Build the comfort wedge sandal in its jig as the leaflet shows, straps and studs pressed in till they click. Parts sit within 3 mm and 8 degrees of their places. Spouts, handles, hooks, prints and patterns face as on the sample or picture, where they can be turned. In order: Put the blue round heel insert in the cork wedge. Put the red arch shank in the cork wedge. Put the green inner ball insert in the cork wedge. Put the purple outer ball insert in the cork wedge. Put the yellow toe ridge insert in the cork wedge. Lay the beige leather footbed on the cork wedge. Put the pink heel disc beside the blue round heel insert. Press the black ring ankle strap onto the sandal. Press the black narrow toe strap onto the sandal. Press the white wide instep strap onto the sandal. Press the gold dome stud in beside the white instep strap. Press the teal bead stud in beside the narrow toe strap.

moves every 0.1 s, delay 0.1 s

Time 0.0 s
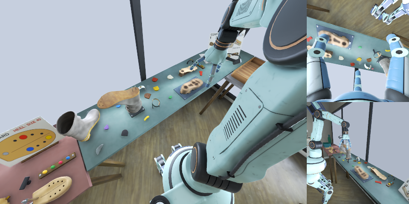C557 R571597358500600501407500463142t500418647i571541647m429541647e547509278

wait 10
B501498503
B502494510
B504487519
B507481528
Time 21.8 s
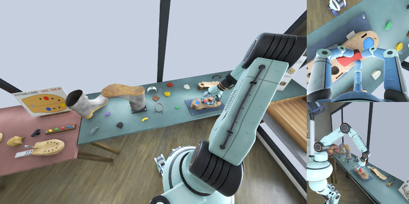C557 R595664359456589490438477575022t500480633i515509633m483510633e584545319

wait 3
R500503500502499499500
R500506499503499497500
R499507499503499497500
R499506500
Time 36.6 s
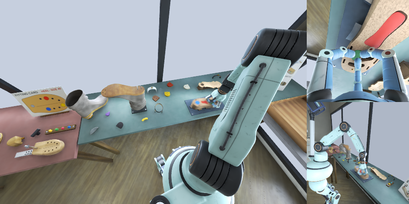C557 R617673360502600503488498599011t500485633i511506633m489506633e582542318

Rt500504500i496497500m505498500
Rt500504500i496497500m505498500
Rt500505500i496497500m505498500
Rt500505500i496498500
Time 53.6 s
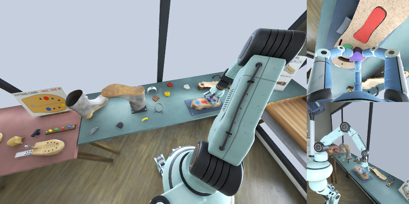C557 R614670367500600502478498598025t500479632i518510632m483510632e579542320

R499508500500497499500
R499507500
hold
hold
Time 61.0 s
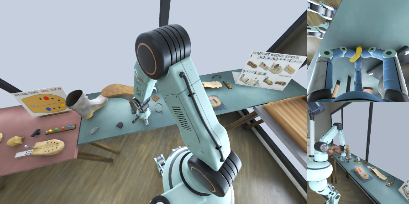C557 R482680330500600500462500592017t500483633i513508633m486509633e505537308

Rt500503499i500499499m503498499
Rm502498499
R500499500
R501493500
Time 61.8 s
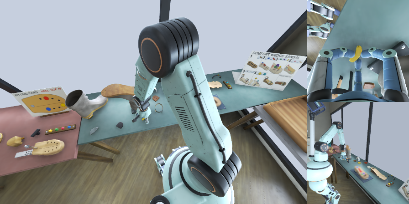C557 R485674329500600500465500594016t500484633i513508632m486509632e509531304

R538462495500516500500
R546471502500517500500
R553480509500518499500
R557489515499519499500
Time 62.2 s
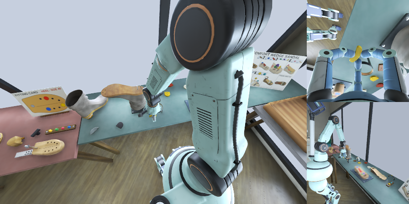C557 R501658327499600501486499599016t500484633i513508632m486509632e524518294

R557495517499519499500
R557499519500519499500
R557502521500518499500
R557505522500518499500
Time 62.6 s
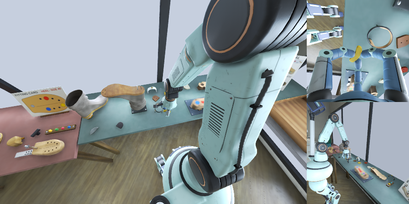C557 R525654334499600500515500599016t500484633i513508632m486509632e535515293

R557505523501518499500
R558505522501518499500
R557506522500518499500
R557506523500517499500
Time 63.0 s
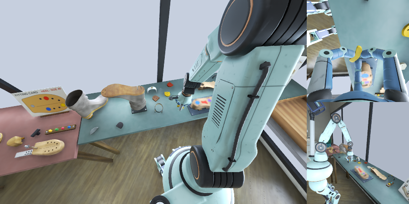C557 R550656343499600501541500591016t500484633i513508632m486509632e545518300

R557506523500517498500
R558506522500518498500i499498499m500498500
R559507521501518499500
R559507520501517499500
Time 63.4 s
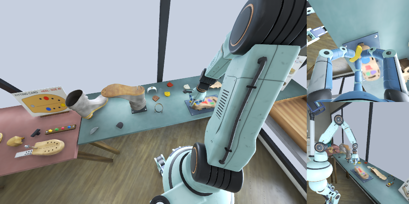C557 R575658352500600500563500577016t500484633i513508632m486509632e556524307

R558508519500517499500
R558509517500516499500
R558510515501515499500
R556511512501514499500
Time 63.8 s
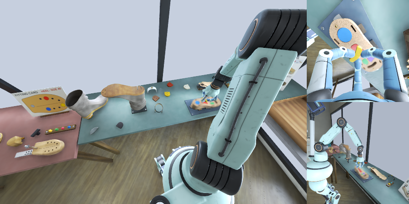C557 R601661360500600501581500559016t500484633i513508632m486508633e570532314

R549512509500512500500
R539513507500509500500
R529514505501507499500
R516512503
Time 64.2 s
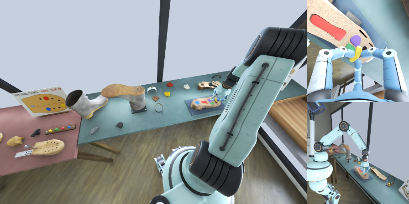C557 R622666364499600501590500543016t500484633i513508632m486508633e583542317

R506510501500501499500
R501506500
hold
hold
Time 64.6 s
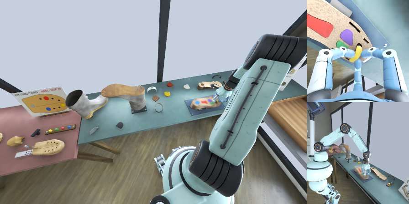C557 R626671365500600501591499540016t500484633i513508632m486508633e586546319

hold
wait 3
R500501500500500498500
R500503500499500497500
R500504500498500496500
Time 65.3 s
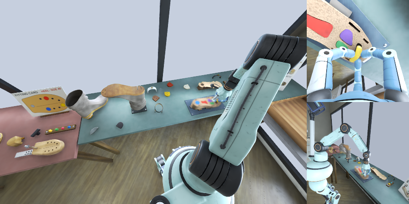C557 R626671365501600501591498540016t500484633i513508632m486508633e586546319

R501505500498500496500
R500505500499500497500m501498499
R500505499
hold
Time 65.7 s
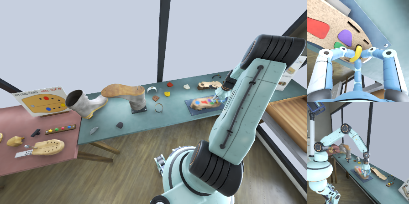C557 R627673365507600499591495540016t500484633i513508632m486508633e585546320

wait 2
Rt500501499
Rt500501500i500499500m500499500
Rt500499500i501501500m499501500
Rt500497500i503502500m497502500
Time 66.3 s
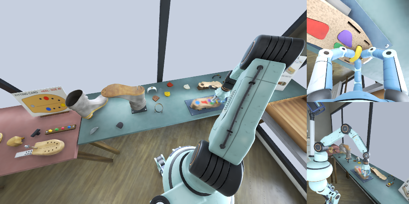C557 R627673365507600499591494540016t500483633i513508632m486508633e585547321

Rt500494500i505503500m495503500
Rt500493500i505503500m495503500
Ri504502500m497502500
Rt500496500
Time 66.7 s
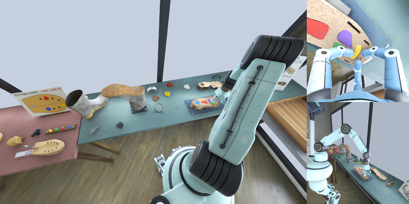C557 R627673365507600499591494540026t500478632i517511632m482511633e585547321

Rm499500500
Rt500499501
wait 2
R500493501t500489503i511506504m489506504
R499485503t500479511i517509512m483510511
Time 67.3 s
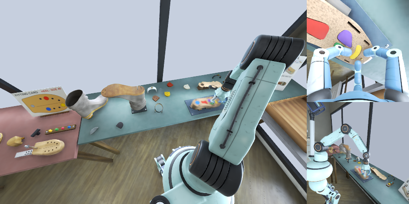C557 R627673365507600499591494540031t500475633i519512632m480512633e585547321

R497481511t500470513i524513513m476514512
R495480521500500502500t500480509
R493481533500500503500i513507504m488507504
R492482541501500503500
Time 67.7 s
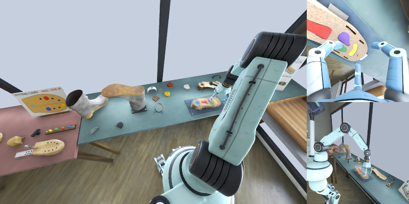C557 R626666370506600499591495540084t500447646i542524646m458524645e583544320

R492486539501500503500t500500499
R493489532501500503500t500499500i501501500
R495494522
R498497513501500501500
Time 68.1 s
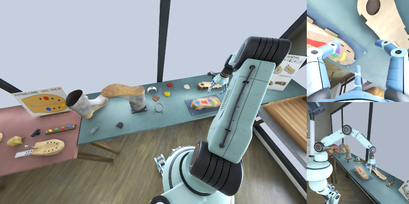C557 R622659386501600500591499540094t500445646i548527647m452528647e582550324

R499499506
R500500502500500501500
R500500500
hold
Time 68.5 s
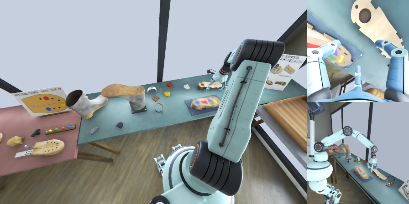C557 R621658389500600500591500540095t500444647i548528647m452528647e582552326

hold
B502495500
B505487500
B508479500
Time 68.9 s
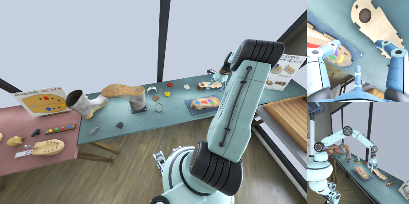C557 R622658390500600500591500540095t500444647i548528647m452528647e582552326

B511474500
B512472500
B511472500
B509477500
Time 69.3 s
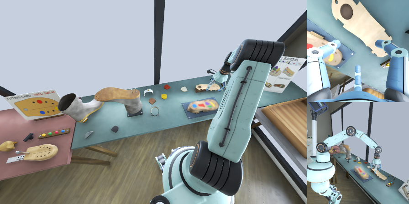C557 R621658389500600500591500540095t500444647i548528647m452528647e582552326

B507484500
B503492500
hold
hold
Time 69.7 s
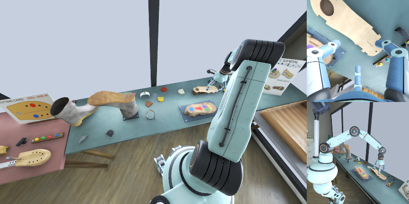C557 R621659389500600500591501540095t500445647i548528647m452528647e581552325

hold
hold
hold
hold
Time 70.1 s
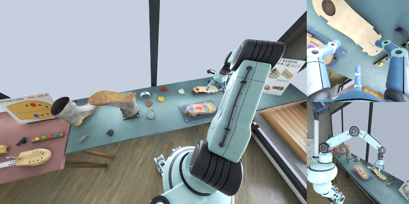C557 R621658389500600500591500540095t500445647i548528647m452528647e582552326

R500493500
R501488501500502500500
R502489503500509499500
R504495505500518499500
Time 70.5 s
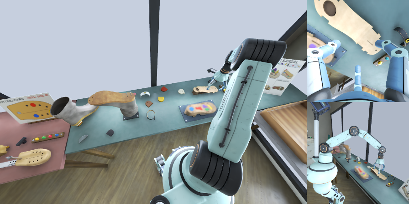C557 R622655390500600500593500538095t500445647i548528647m452528647e581551325

R507503508500528499500
R510509511501537498500
R511513512502542497500
R511514513502543497500
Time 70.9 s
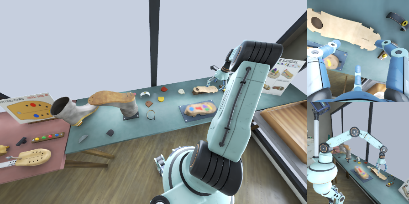C557 R625656393502600500600498500095t500445647i548528647m452528647e583554327

R510514512502541498500
R509512511502537498500
R507511508502529499500
R505510506502522499500
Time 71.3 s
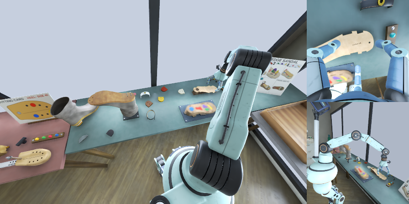C557 R629662398505600501582496443095t500445647i548528647m452528647e585563330

R503509504501513499500
R501508502501506499500
hold
R500501500
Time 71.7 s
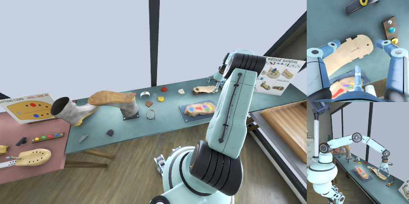C557 R631666400506600501567497426095t500445647i548528647m452528647e586567331

hold
hold
hold
R501505500
R501511500
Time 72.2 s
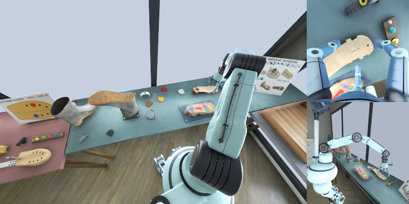C557 R631666400506600502567497426095t500445647i548528647m452528647e586567332

R502517500
R502519500500499500500
R501515500
R500509500
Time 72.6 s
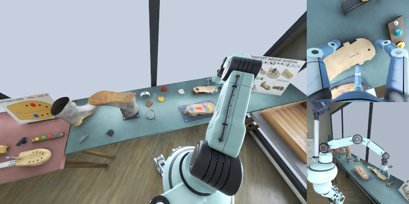C557 R631674400506600501568497426095t500445647i548528647m452528647e587571333

R500505500
hold
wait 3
Rt500505500i496498500m504498500
hold
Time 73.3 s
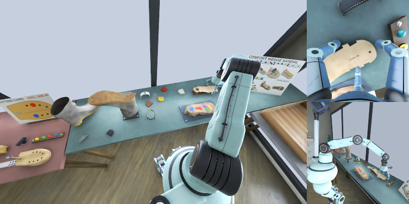C557 R632675400506600502568497426095t500445647i548528647m452528647e588573333

Ri496498500m504498500
Rt500504500i496498500m504498500
Rt500504500i496497500m504497500
Rt500504500i500500499m504497500
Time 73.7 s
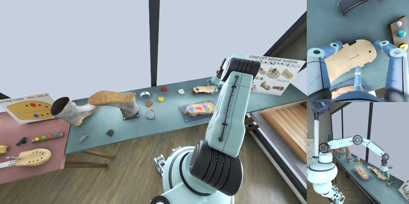C557 R632675400506600502568497426084t500450647i544526647m457525647e588573333

Rt500499500i501500500m504498500
Rm504498500
Rt500503500i496497500
hold
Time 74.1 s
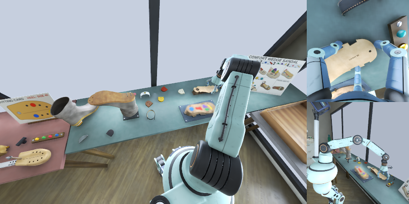C557 R632675400506600502568497426083t500450647i545526647m459523647e588573333

Rm502499499
Rm503499499
hold
Ri496498500
hold
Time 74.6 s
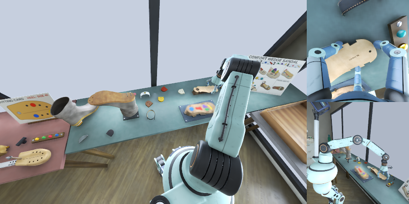C557 R632675400506600502568497426081t500452647i544525647m460523646e587573333

R499496499
R498489498
R495482492
R490480480
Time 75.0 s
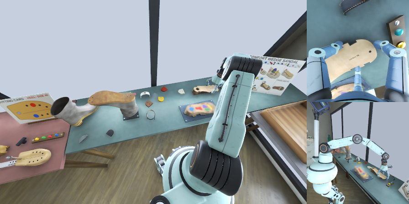C557 R631672399506600502568497426081t500452647i544525647m460523646e587571332

R484481466500500499500
R478484453500500498500
R474487446500500498500
R473489443500500498500
